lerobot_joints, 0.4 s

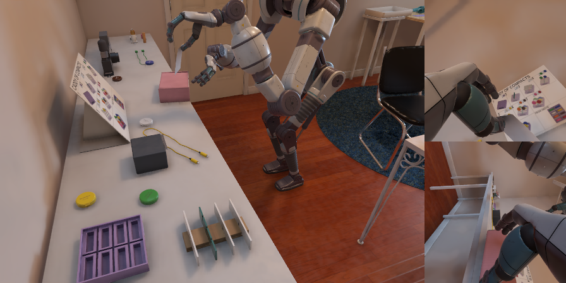R joints 34 29 -25 128 47 -42 -70, 631 -13 859, 82 22 -53, -8 96 27, 111, tips 21 -7 153, 30 124 155, 6 124 154. L joints 62 26 -6 128 12 -81 21, 772 266 1153, 64 3 -77, -77 -3 -64, 43, tips 21 -26 153, 30 -90 154, 6 -90 154. Torso joints 418. Base. Camera 973 1411 1448, -23 -79 -56, -96 30 -2
{"right_j1.pos": 34.2, "right_j2.pos": 29.0, "right_j3.pos": -25.0, "right_j4.pos": 127.6, "right_j5.pos": 46.9, "right_j6.pos": -42.3, "right_j7.pos": -69.8, "right_grip.pos": 93, "right_thumb_x.pos": 21.2, "right_thumb_y.pos": -7.4, "right_thumb_z.pos": 153.2, "right_index_x.pos": 29.9, "right_index_y.pos": 123.6, "right_index_z.pos": 154.6, "right_middle_x.pos": 6.0, "right_middle_y.pos": 123.6, "right_middle_z.pos": 154.5, "left_j1.pos": 62.3, "left_j2.pos": 26.1, "left_j3.pos": -6.1, "left_j4.pos": 127.9, "left_j5.pos": 12.0, "left_j6.pos": -81.4, "left_j7.pos": 21.2, "left_grip.pos": 37, "left_thumb_x.pos": 21.3, "left_thumb_y.pos": -25.8, "left_thumb_z.pos": 153.1, "left_index_x.pos": 29.6, "left_index_y.pos": -89.7, "left_index_z.pos": 154.4, "left_middle_x.pos": 5.9, "left_middle_y.pos": -89.7, "left_middle_z.pos": 154.1, "t1.pos": 417.6, "forward.pos": 0.0, "left.pos": 0.0, "turn_left.pos": 0.0}

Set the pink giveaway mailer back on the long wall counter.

{"right_j1.pos": 40.9, "right_j2.pos": 25.9, "right_j3.pos": -29.8, "right_j4.pos": 127.9, "right_j5.pos": 34.7, "right_j6.pos": -57.7, "right_j7.pos": -67.4, "right_grip.pos": 93, "right_thumb_x.pos": 21.3, "right_thumb_y.pos": -6.6, "right_thumb_z.pos": 153.2, "right_index_x.pos": 29.9, "right_index_y.pos": 123.2, "right_index_z.pos": 154.6, "right_middle_x.pos": 6.0, "right_middle_y.pos": 123.2, "right_middle_z.pos": 154.5, "left_j1.pos": 62.4, "left_j2.pos": 26.1, "left_j3.pos": -6.0, "left_j4.pos": 127.9, "left_j5.pos": 12.1, "left_j6.pos": -81.5, "left_j7.pos": 21.2, "left_grip.pos": 37, "left_thumb_x.pos": 21.4, "left_thumb_y.pos": -25.6, "left_thumb_z.pos": 153.1, "left_index_x.pos": 29.6, "left_index_y.pos": -89.2, "left_index_z.pos": 154.3, "left_middle_x.pos": 6.0, "left_middle_y.pos": -89.2, "left_middle_z.pos": 154.1, "t1.pos": 417.2, "forward.pos": -0.1, "left.pos": 0.0, "turn_left.pos": 0.0}
